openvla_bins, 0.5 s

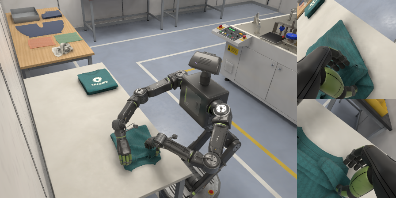R -133 366 1589, -4 81 59, 37 56 -74, 51, tips 15 14 124, 21 80 126, 4 80 125, -13 80 122, -28 82 110. L 38 326 1647, -3 81 59, 38 55 -74, 50, tips 15 -14 125, 21 -79 126, 4 -79 125, -12 -80 122, -28 -82 109. Base. Camera 1274, 2 -81 -58

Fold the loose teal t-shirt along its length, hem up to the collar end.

133 116 135 112 133 120 135 128 128 128 128 128 128 128 128 128 128 128 128 128 128 128 124 122 129 115 132 122 133 128 128 128 128 128 128 128 128 128 128 128 128 128 128 128 128 128 128
